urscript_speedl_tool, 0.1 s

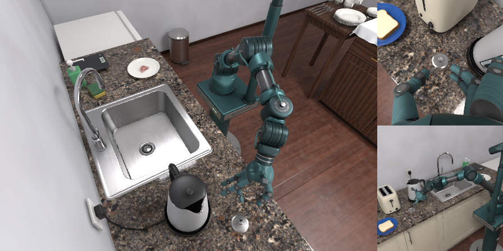R 216 795 287, -23 78 -58, -96 -7 27, 44, tips 0 -33 144, 35 102 130, 12 30 146, -12 30 146, -35 102 130. Camera 1822, 0 79 61, 100 0 0

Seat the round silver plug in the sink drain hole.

speedl(in_tool([-0.003, -0.002, 0.111, 0.00, 0.00, 0.00]), a=5)
rq_move(165)
set_thumb([0.000, 0.000, 0.000])
set_index([0.000, 0.000, 0.000])
set_middle([0.000, 0.000, 0.000])
set_ring([0.000, 0.000, 0.000])
set_little([0.000, 0.000, 0.000])
